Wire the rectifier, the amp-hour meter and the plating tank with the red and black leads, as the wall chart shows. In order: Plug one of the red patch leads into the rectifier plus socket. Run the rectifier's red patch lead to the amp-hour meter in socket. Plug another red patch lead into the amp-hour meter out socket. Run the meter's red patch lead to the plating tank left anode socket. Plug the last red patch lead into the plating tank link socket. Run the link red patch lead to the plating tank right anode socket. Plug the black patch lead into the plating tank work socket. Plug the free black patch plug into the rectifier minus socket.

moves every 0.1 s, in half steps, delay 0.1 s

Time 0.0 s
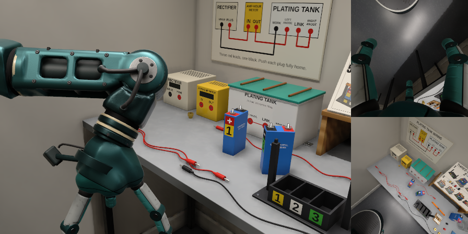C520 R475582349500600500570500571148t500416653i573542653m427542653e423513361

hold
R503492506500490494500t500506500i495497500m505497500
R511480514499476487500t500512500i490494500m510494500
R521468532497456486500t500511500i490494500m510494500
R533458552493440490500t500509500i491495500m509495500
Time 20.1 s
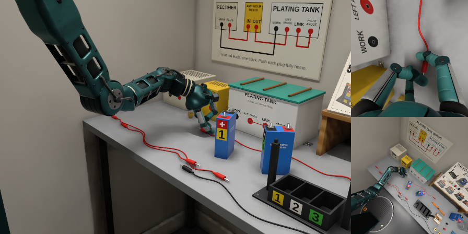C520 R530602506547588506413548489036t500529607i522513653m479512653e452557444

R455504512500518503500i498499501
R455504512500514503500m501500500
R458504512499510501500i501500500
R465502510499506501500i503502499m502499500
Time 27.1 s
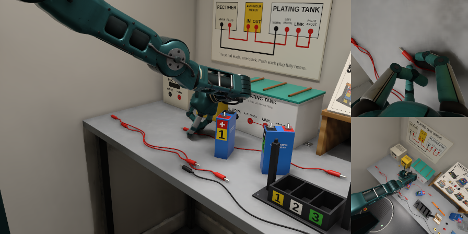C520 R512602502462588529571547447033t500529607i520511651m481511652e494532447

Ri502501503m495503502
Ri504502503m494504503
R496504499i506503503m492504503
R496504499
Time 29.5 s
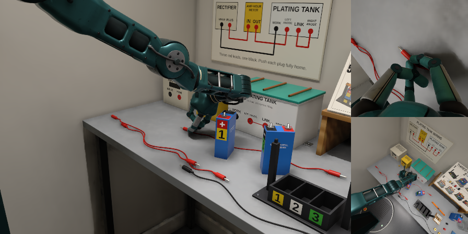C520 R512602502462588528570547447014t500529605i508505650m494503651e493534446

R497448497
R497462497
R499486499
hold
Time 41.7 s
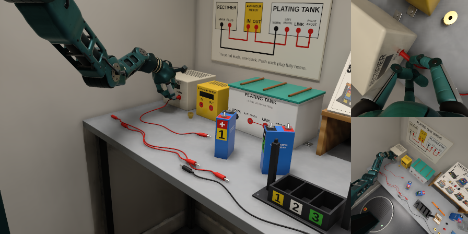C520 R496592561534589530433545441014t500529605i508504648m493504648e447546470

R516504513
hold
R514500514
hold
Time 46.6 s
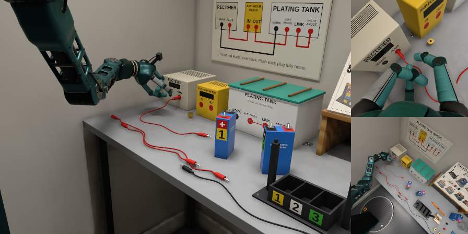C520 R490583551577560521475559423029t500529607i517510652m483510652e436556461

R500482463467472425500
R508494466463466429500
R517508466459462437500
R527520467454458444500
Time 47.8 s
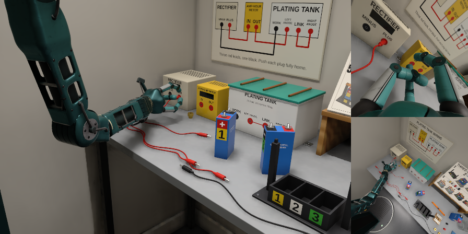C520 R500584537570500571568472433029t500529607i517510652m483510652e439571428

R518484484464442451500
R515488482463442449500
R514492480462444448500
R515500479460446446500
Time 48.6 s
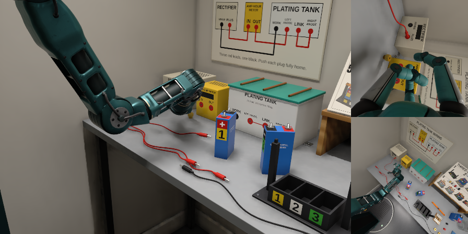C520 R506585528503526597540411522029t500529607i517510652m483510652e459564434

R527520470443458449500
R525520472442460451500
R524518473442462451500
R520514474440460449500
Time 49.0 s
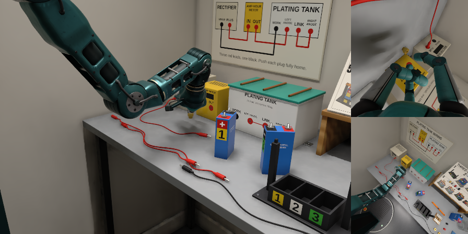C520 R511590520492563577495422563029t500529607i517510652m483510652e467558443

R514510474439460451500
R508504475440460452500
R501500473439460454500
R496498473439458454500
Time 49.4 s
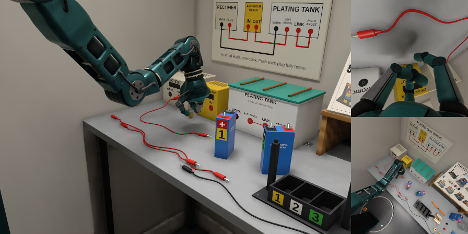C520 R515593512501591542453463580029t500529607i517510652m483510652e466553452

R490496473438456455500
R486494472438456458500
R484494470436456459500
R486498472445462465500
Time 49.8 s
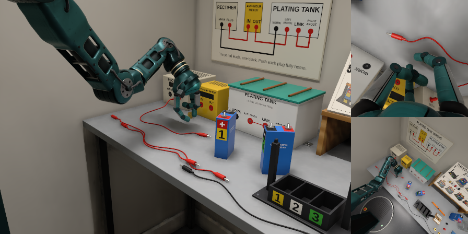C520 R513592504524597502426517565029t500529607i517510652m483510652e457554458

R486504475455468472500
R493510482469478483500
R497514489483488492500
R501510496
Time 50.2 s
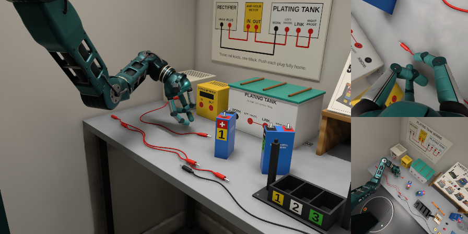C520 R512593499542589481420546539029t500529607i517510652m483510652e449557456

hold
R501500499500500500500
hold
R500500500
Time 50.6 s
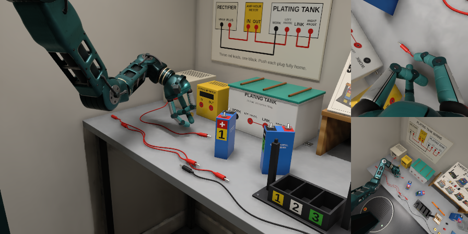C520 R512594498543588480420547538029t500529607i517510652m483510652e448558456

R511510497500506500500
R528524491500512500500
R532530487500510500500
R525528489
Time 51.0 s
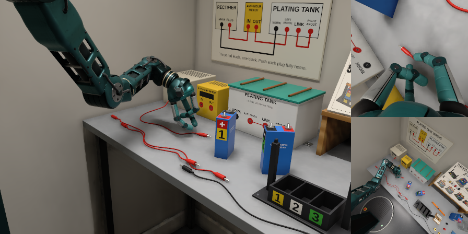C520 R516598497541588477423547542029t500529607i517510652m483510652e451556457

R517524491
R507520496500500500500
R501512499
R500506500
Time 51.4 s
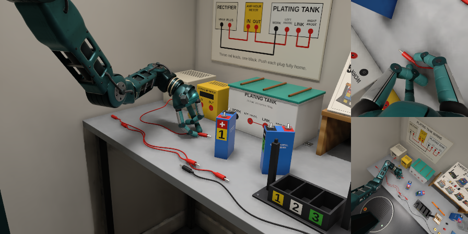C520 R518602496541588477423547542029t500529607i517510652m483510652e452556457

hold
Ri500500501
Ri497498501m503498501
Ri483490493m517490493
Ri485491493m516491493
Ri488493493m512493493
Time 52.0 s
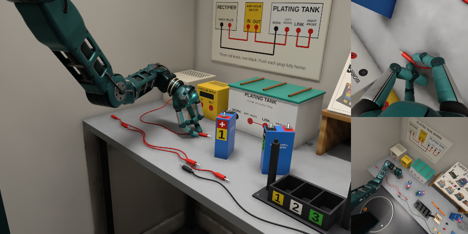C520 R518603496541588477423547542022t500529607i513507652m487507652e452556457

Ri492496495
hold
hold
Rt500500499
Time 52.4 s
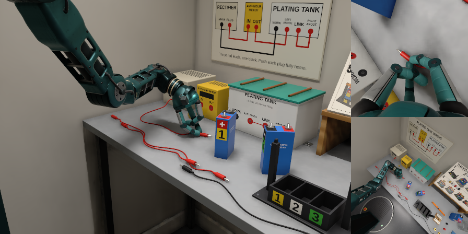C520 R518603496541588477423547542015t500529606i508504650m493504649e452556457

Rt500500498m507497496
Rm507497496
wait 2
R500490500
R500478500
R500458500
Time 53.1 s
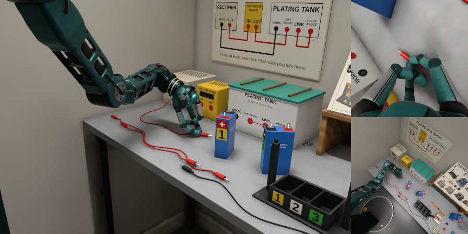C520 R518602496541588477423547542015t500529605i508504650m493504649e452556457

R499448499
R500462500
hold
hold
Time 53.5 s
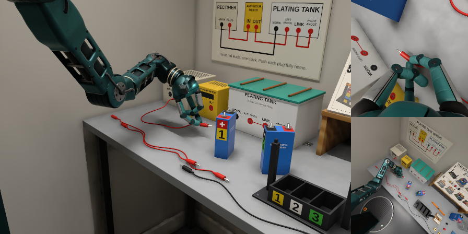C520 R518593496541588478423547543014t500529605i508504650m493504649e452556457

R500500500
Ri490494494m510494494
Rt500500501i483490487m518490486
hold
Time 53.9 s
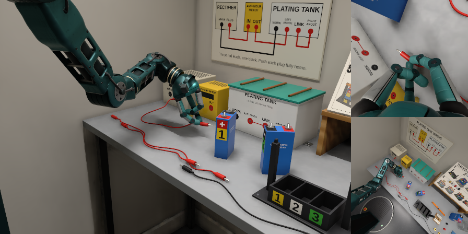C520 R518593496541588477423547542014t500529605i508504650m493504650e452556457

hold
Rt500500501
hold
hold
hold
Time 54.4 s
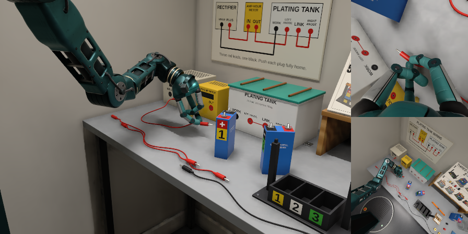C520 R518593496541588477423547542014t500529607i507504649m493504649e452556457

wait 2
R500480506500492500500
R497460514500480500500
R492464528499464501500
R487482538499450501500
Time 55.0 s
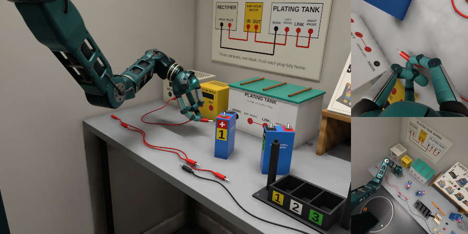C520 R518589497543588480420547537014t500530606i507504649m493504649e452557456

R483494545501444501500
R482498550501444501500
R482502552501446501500
R483504554501446501500
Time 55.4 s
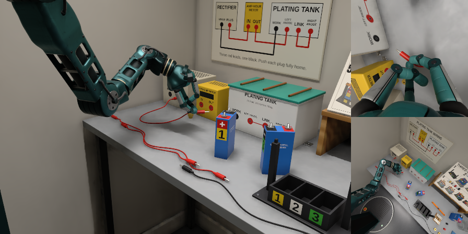C520 R515587507546589497411546504014t500529607i507504649m493504649e448561451

R485506555501444501500
R486508554503444500500
R486510551503444500500
R489512548501446499500
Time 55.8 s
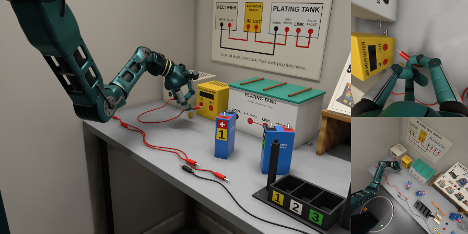C520 R512588519543589515417545469014t500530606i507504649m493504649e446563447

R500514545503456497500
R512516542504468499500
R514514531503482500500
R511510517
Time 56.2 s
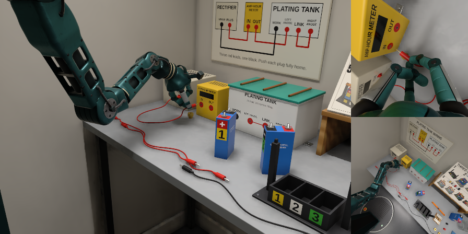C520 R511591529537588529432547444014t500530606i507504649m493504649e448563446

hold
R503500500500500500500
hold
R500500500
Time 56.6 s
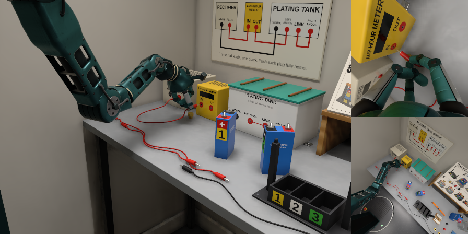C520 R512592532536588531433547442014t500529607i507504649m493504649e449562447

hold
R503504506
R507506510
R510504510
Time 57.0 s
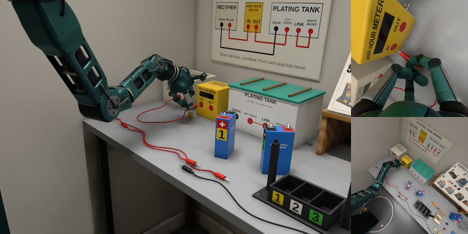C520 R513593532536588531433547442014t500530606i507504649m493504649e450562447

R510502507
R509500506
R506498506
hold
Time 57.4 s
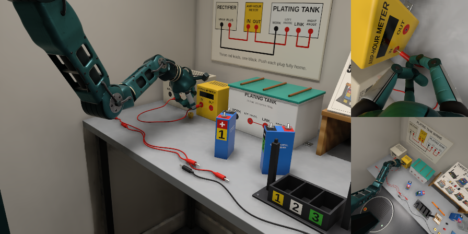C520 R515593534536588530433547442014t500529607i507504649m493504649e451561449

hold
hold
R501496501
R501492501
R504492504
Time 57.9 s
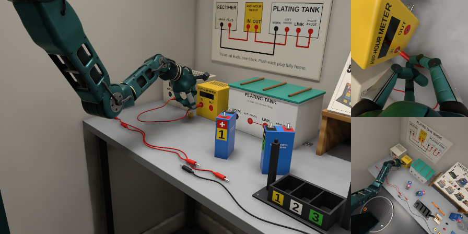C520 R515593534536588530433547442014t500530606i507504649m493504649e451561449

R507496507
R510498510
R511498511
R510500510
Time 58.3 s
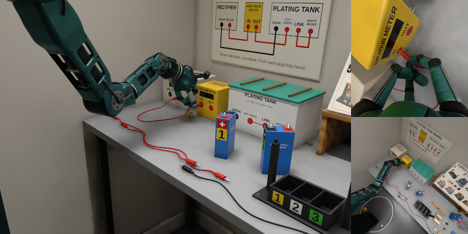C520 R516592535535589530433547442014t500529607i507504649m493504649e452560451

R511498508
R513496510
R513496513
R513494513
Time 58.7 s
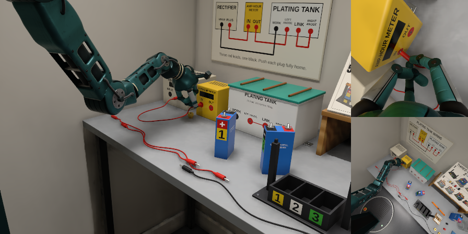C520 R517592536535589530433546442014t500530607i507504649m493504649e453559452

R514492511
R513496510
R510498510
R510500510
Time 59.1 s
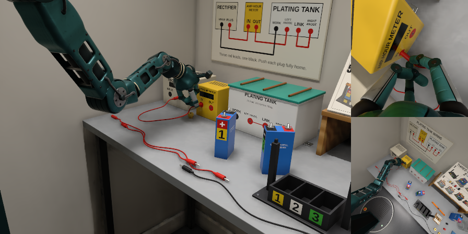C520 R517592537535589530433546442014t500530606i507504649m493504649e454558453

R510502510
hold
R510500510
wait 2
R506498506
R501498501
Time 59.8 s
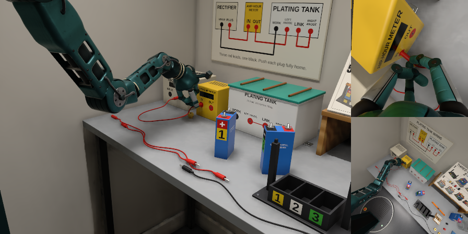C520 R517592537535589530433546442014t500530606i508504649m493504649e454558453

R497500497
R493500493
hold
R493502496
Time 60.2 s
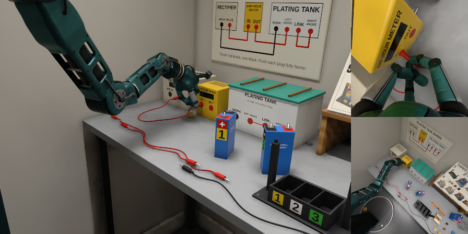C520 R517592536536588531433547442014t500530606i507504649m493504649e453559451

hold
hold
Rt500500498i501501498m499500498
Ri509505499m491505499
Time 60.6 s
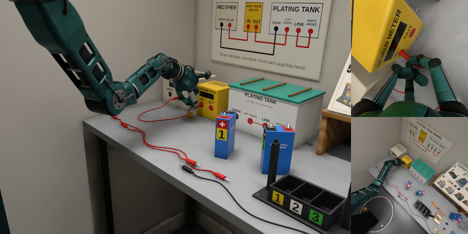C520 R517592536536588531433548442014t500530606i507504649m493504649e453559451

R494500494t500500499
Ri510506499m490506500
Rt500500501i508504503m492504503
Rt500500502i503502504m497502504
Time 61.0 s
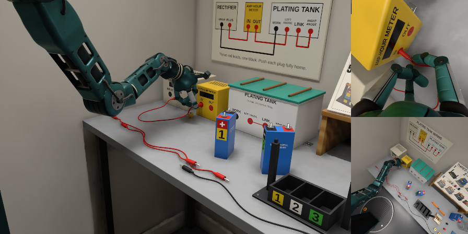C520 R516592536536588531433547442028t500530605i516509647m484509648e452560451

Ri500500504
R500500500i498499502
Ri498499501m501499501
hold
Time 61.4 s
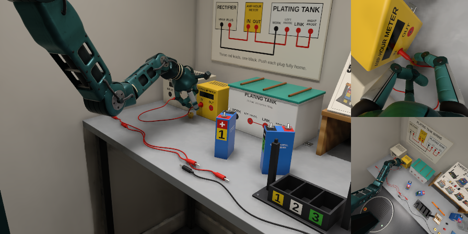C520 R516592536536588531433547442031t500530607i518510652m482510652e452560451

hold
R489480480499508501500
R476462453500520503500
R470466417500538503500
R471482387500556503500
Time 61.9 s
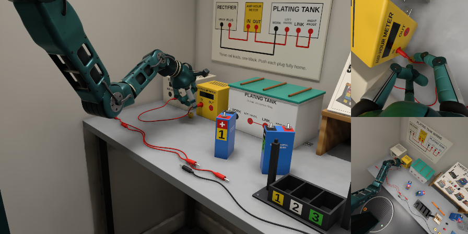C520 R513587529537589527427546449030t500530607i517510652m482510652e448563447

R474494373499564501500
R475500371497562500500
R475504371497560500500
R475506371497558500500
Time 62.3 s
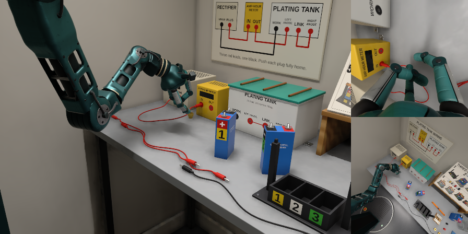C520 R508586502545589509412546485030t500530607i517510652m482510652e441568437

R474510370496558501500
R477512370496560501500
R480514370497566500500
R481516374499568499500
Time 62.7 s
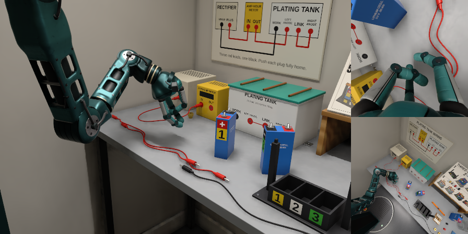C520 R504587478545589492412545517030t500530607i517510652m482510652e438570430

R488522395497558497500
R494528421496544499500
R498526453497526500500
R501520479
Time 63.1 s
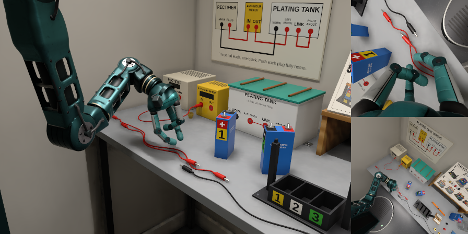C520 R501592455539588474427547550030t500530607i517510652m482510652e437571424

R501510493500504500500
R501504499
hold
hold
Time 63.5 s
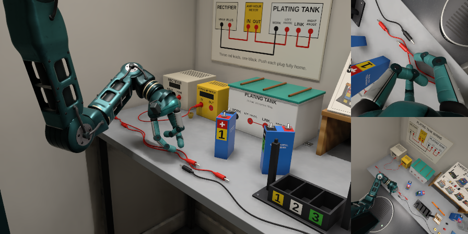C520 R501595452537589472430547554030t500530607i517510652m482510652e437572423

R516512490497512500500
R530526479497520500500
R528530477500516500500
R520526483
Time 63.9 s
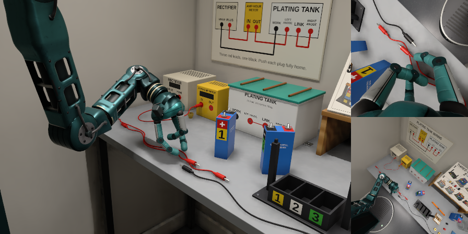C520 R505598450535588468435547559030t500530607i517510652m482510652e439571424

R510522490
R504518496
R500510500
hold
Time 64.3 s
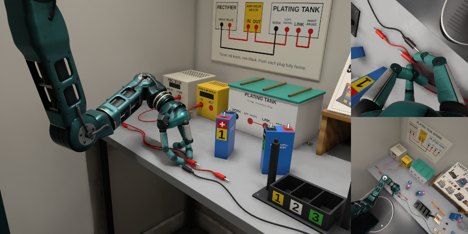C520 R507602448534588468435547560030t500530607i517510652m482510652e439571424

Rm500500501
Ri501500501
hold
Ri501501502m499501502
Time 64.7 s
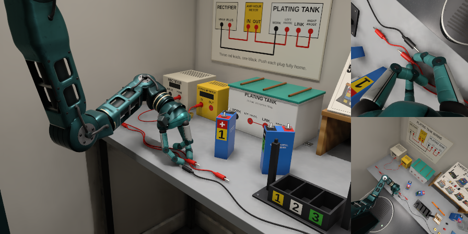C520 R507602448535588468436547560029t500530607i517510653m484509653e439571423

R501504499i502501502
Rm498501501
hold
Ri501501499m498501499
hold
Ri492496499m508496499
Ri481489489m519489489
